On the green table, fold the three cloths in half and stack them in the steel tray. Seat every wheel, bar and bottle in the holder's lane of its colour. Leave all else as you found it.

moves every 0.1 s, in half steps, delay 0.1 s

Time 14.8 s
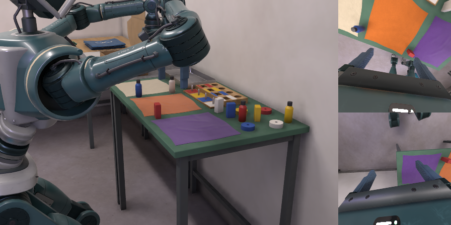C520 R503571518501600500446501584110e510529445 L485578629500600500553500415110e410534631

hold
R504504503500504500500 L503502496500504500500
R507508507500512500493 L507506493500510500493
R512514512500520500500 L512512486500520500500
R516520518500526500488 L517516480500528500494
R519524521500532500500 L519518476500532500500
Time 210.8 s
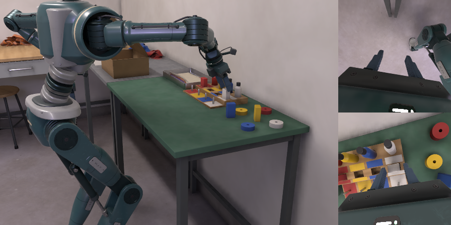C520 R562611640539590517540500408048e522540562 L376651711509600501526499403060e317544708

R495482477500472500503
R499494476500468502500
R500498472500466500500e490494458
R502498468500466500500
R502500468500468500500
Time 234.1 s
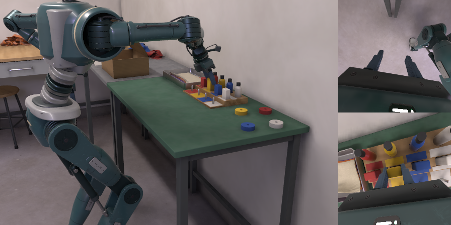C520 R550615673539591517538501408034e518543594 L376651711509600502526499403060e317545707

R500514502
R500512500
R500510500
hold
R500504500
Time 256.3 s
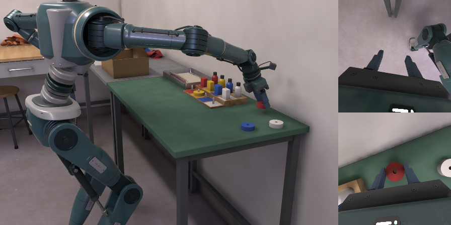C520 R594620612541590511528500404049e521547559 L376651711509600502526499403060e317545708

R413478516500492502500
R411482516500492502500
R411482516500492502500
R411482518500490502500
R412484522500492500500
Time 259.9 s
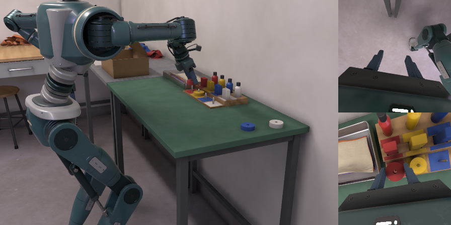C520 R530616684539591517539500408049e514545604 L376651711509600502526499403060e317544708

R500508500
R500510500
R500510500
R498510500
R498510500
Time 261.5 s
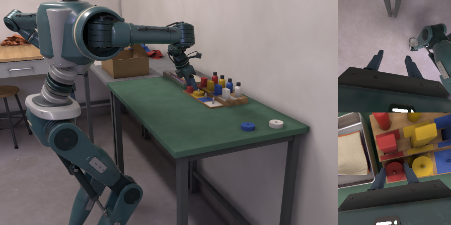C520 R530624684539591517539500408049e513550605 L376651711509600502526499403060e317544708

R498504500
hold
hold
R500502500
hold
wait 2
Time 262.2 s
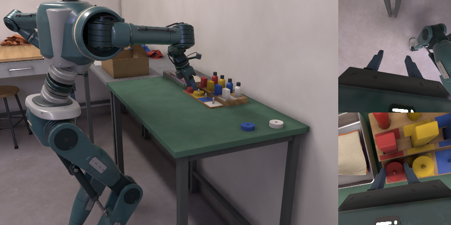C520 R530625684539590517539500408049e513550605 L376651711509600502526499403060e317544708

hold
R500502500500500502510
R500500500500500502509
R500500500500500500500
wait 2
R500480500
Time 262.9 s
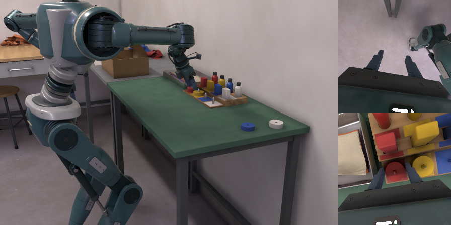C520 R530625684539591516539500408058e513550605 L376651711509600502526499403060e317544708

R500458498e505468495
R505436493 Le495500495
R510428483
R518448458
R530474433500500500503
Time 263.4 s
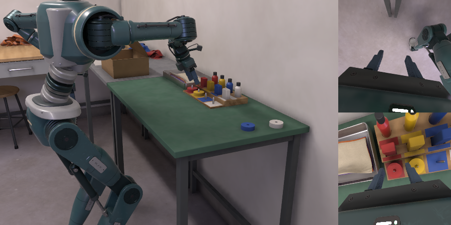C520 R531613682539591516539500408058e515542602 L376651711509600502526499403060e317545707

R536492418
R536498416
R536500418
R536500418e511490423
R536498418e505486420
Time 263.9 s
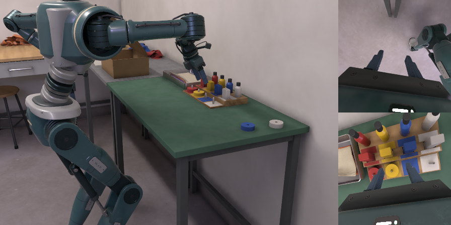C520 R539609661539590517539500408061e521539581 L376651711509600501526499403060e317545707

R536500418500500500503
R536500416
R536498416
R536498416
R536498418e486498429
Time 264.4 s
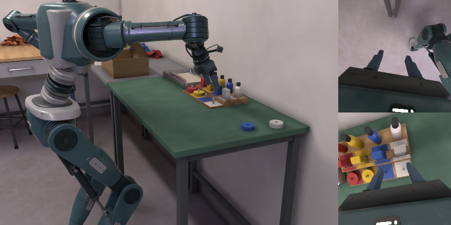C520 R549609639539591517539501408064e521538559 L376651711509600502526499403060e317545707

R534500416e481494431
R532504416
R530508415498502500503
R530508413498502500504
R530508413
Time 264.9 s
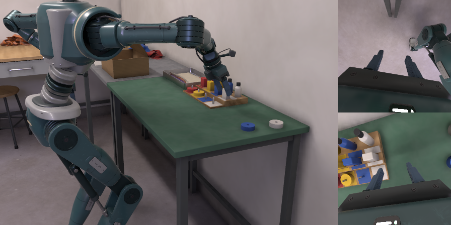C520 R557609616539591517539500408066e516538539 L376651711509600502526499403060e317545707

R528508413500500500500
R528508415
R528510415
R528510415
R528510415500500500504
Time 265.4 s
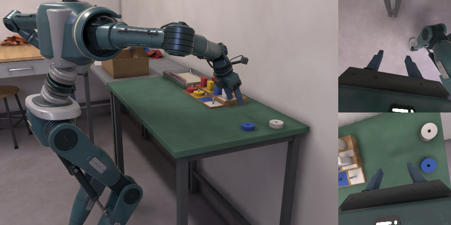C520 R565612593539591517539500408068e507541523 L376651711509600501526499403060e317545707

R528508415
R528508417
R524506433
R517504452
R508502475
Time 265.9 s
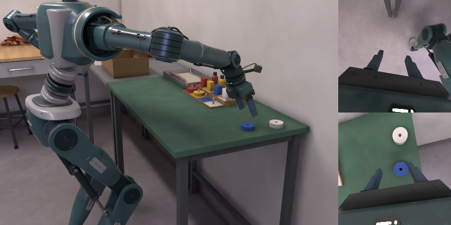C520 R572614572539591517539501408072e499543514 L376651711509600502526499403060e317545707

hold
R500500500
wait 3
R500500500
hold
hold
R500514502500500498497
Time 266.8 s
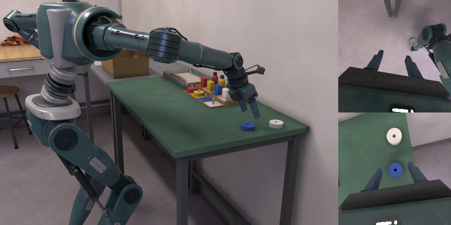C520 R573614569539591517539500408072e498543513 L376651711509600502526499403060e317545707

R497530504498500498495e509498507
R497540504e513498510
R500540502500500500500e515500510
R500536500
R500530502
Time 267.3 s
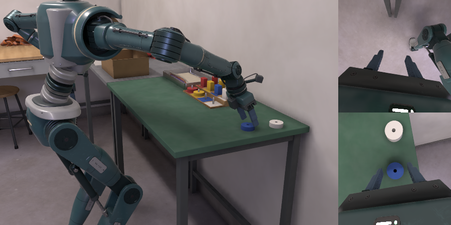C520 R573623569539591516539500408067e500543515 L376651711509600502526499403060e317545707

R498522500
R500514500
R500506500
hold
hold
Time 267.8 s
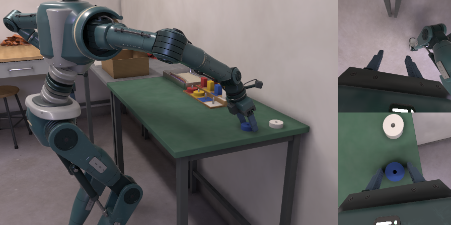C520 R573627569539590516539500408067e501544517 L376651711509600502526499403060e317545707

R500500500500500500495
hold
R500500500500500500495
hold
R500500500500500500495
hold
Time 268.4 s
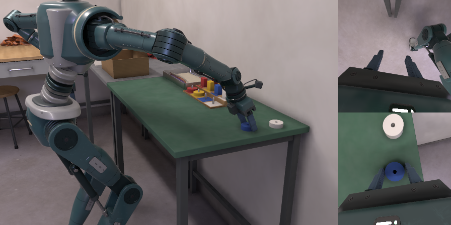C520 R573627569539590516539500408057e501544517 L376651711509600502526499403060e317545707

R500500500500500500495
hold
R500500500500500500495
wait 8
R500482502
R497464506
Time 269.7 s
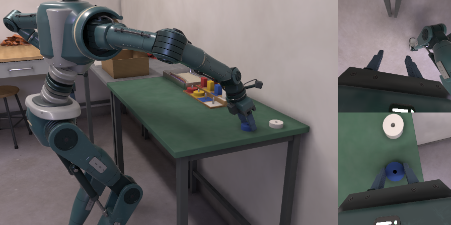C520 R573627569539590516539500408048e501544517 L376651711509600502526499403060e317545707

R490458531
R482464558
R477472578
R476482582
R474486583
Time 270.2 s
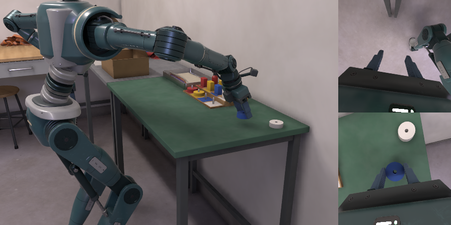C520 R569618580540590516539500408048e503542518 L376651711509600502526499403060e317545707

R474486583e530488543
R474486583e532486545
R474486583e532488549
R472486583
R475486581
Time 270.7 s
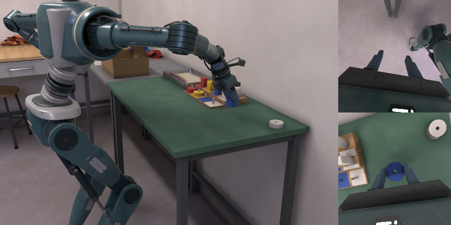C520 R563614600540590516539499408048e511540530 L376651711509600502526499403060e317545707

R472488583
R470490583502500502500
R466494582e523492566
R465498580e521494568
R465498580e518498573
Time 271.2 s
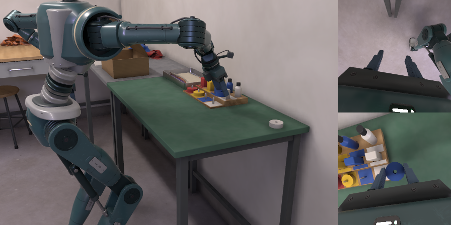C520 R555611625539591516539500408048e519538547 L376651711509600502526499403060e317545707

R465500580e514496573
R463504580
R465508576
R471516561
R482518540
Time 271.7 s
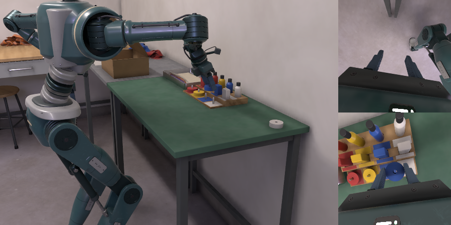C520 R545612646539591516538500408048e522539567 L376651711509600502526499403060e317545707

R491512519
R497504506
hold
hold
hold
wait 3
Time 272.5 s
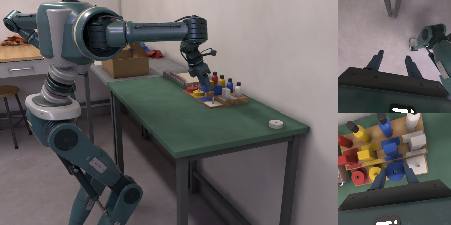C520 R543614651539591516539500408048e522540572 L376651711509600502526499403060e317545707

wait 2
R500506500
R498512502
R498514502
R500512500
R500510500
R500510500
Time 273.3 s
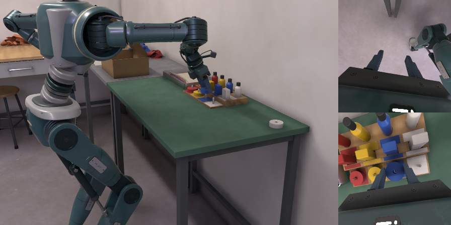C520 R543617651539590516539500408048e522542573 L376651711509600502526499403060e317545707

R500510500
R500510500
R500508500
R500506500
R500504500
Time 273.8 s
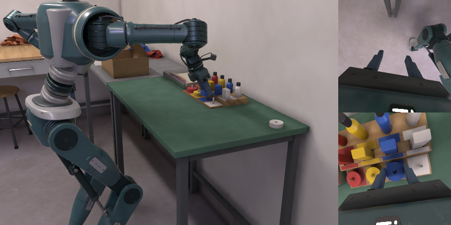C520 R543619651539591516539500408048e522543573 L376651711509600502526499403060e317545707

hold
hold
hold
R500508500
R500516500
R498518500
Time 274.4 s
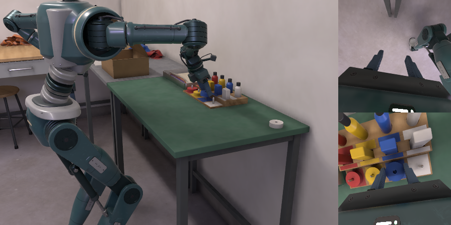C520 R543620651539590517539500408048e522544573 L376651711509600502526499403060e317545707

R500516500
R500514500
R500510500
R500508500
hold
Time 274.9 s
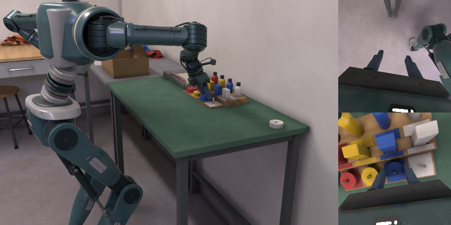C520 R543625651539590516539500408048e522546574 L376651711509600502526499403060e317545707

hold
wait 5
R500502500500500500510
R500500500500500500509
hold
R500498500
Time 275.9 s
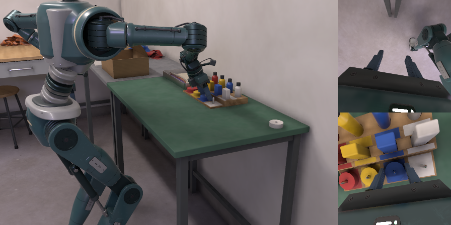C520 R543625651540590516539500408054e522546574 L376651711509600502526499403060e317545707

hold
hold
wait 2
R500480500
R500458498e503470494
R505436493
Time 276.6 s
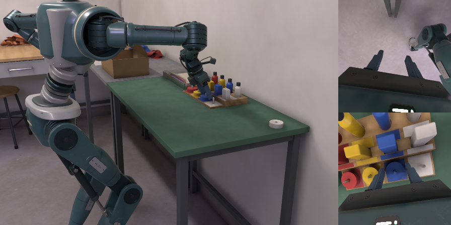C520 R543622651539590517539500408057e522546574 L376651711509600502526499403060e317545707

R511428481500500500503
R522446457
R532474430
R538490418500500502500
R540496417500500502504
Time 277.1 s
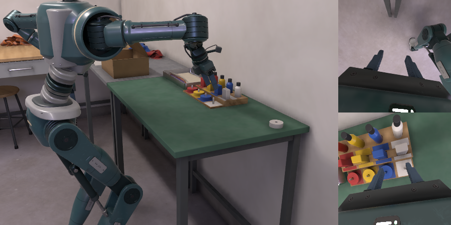C520 R548609640539590517539500408060e522538562 L376651711509600502526499403060e317545707

R542498417e484496427
R544500417e481494433
R549502422498506500500
R559506427498512500500
R562508432500514500500
